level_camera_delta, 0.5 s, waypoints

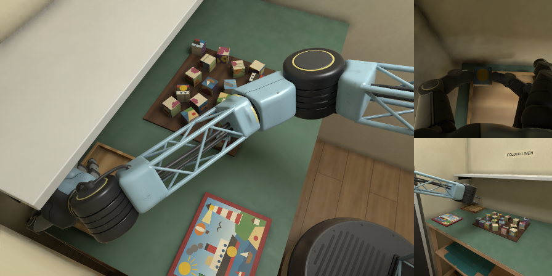R -351 643 254, -69 64 34, 42 -2 91, 32, tips 0 -29 158, 30 111 168, 0 26 160, -30 111 168. Camera 738, 1 84 54, 100 -1 0

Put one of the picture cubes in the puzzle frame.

R495539499500500500485t500502500i500500500m500497499r500500500
